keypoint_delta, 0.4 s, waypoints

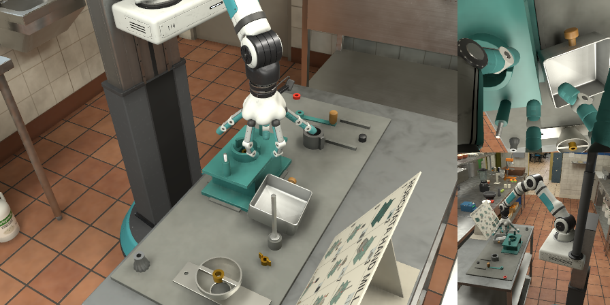R 31 728 927, 0 100 0, -9 0 -100, 58, tips 0 -37 147, 113 -37 129, 22 30 147, -22 30 147, -113 -37 129. Base. Camera 883, -5 63 78, 100 8 0

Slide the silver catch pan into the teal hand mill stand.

R550519467524501488475501511i500501500m500501500r500500500l500500500 B500500500
